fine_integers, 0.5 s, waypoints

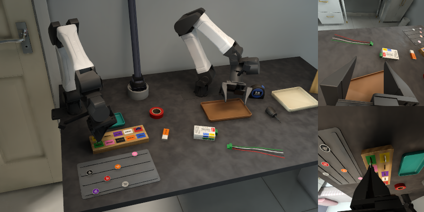R 323 -225 53, 0 28 -96, -100 -8 -3, 1. L 300 342 118, 75 -37 -56, -43 -90 2, 75. Camera 1180 -256 853, -76 23 -61, 27 96 3
32311,-22501,5311,-21420,19737,2816,102,29954,34210,11817,25308,-5591,13418,7500

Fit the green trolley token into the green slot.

32182,-22537,4727,-21383,20009,3001,0,29955,34208,11817,25308,-5593,13418,7500
